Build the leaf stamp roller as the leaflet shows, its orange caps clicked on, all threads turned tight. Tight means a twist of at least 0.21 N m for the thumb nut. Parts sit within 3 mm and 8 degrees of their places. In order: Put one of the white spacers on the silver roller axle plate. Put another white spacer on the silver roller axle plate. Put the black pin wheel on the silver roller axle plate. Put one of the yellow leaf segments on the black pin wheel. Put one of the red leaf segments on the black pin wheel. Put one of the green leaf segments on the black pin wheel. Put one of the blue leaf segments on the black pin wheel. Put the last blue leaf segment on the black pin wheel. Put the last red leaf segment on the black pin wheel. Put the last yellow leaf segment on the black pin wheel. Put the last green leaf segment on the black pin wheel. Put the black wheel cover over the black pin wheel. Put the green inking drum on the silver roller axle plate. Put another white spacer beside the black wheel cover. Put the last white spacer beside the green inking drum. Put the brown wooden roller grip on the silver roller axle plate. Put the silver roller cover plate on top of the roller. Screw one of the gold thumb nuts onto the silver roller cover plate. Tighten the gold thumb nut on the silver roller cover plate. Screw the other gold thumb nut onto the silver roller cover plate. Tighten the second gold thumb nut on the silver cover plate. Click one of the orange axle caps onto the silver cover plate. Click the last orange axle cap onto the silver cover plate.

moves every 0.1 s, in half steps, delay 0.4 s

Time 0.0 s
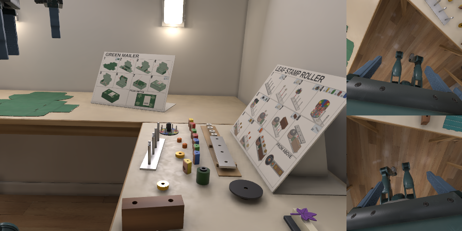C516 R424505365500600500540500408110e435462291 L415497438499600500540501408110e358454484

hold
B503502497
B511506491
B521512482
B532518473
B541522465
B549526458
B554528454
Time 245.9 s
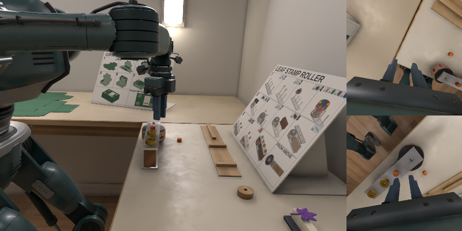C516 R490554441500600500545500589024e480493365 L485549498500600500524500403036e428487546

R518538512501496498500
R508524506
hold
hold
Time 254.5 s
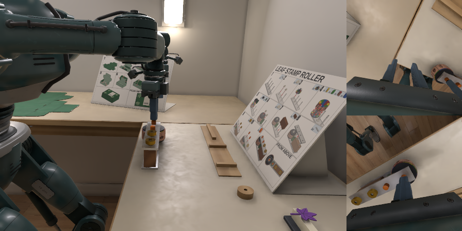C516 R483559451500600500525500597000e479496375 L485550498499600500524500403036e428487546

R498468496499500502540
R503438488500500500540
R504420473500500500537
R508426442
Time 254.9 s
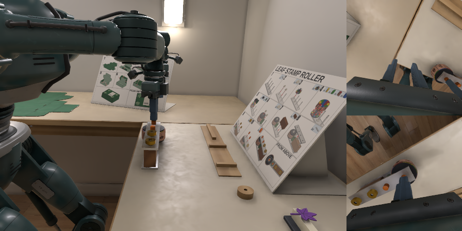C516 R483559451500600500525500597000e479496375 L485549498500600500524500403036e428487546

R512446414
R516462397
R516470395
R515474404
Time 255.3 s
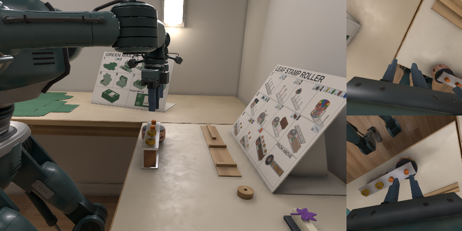C516 R483547448500600500525500597031e480490372 L485549498500600500524500403036e428487546

R513478417
R509484441
R505490460
R502496482
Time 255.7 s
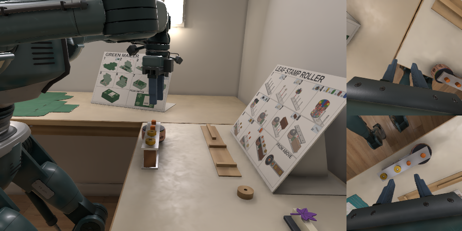C516 R487538427500600500525500597050e480485352 L485549498500600500524500403036e428487546

hold
hold
hold
hold
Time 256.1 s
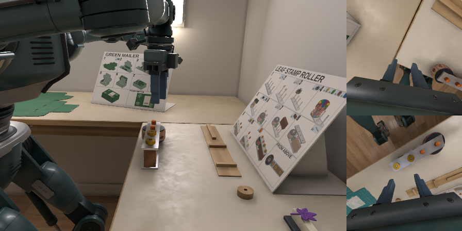C516 R489534414500600500525500597050e477484339 L485549498500600500524500403036e428487546

hold
hold
hold
hold
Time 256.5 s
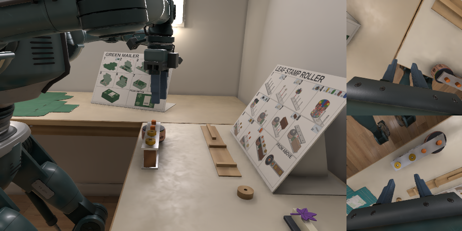C516 R489534413500600500525500597050e477484339 L485549498500600500524500403036e428487546

hold
hold
hold
hold
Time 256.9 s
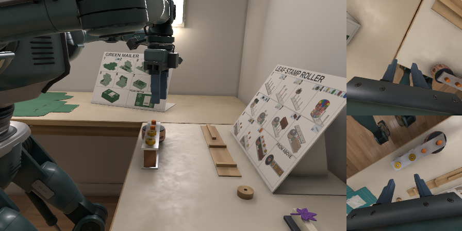C516 R489534413500600500525500597050e477484339 L485549498500600500524500403036e428487546

hold
hold
hold
hold
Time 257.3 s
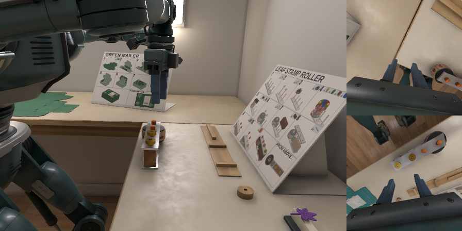C516 R489534413500600500525500597050e477484339 L485549498500600500524500403036e428487546

done
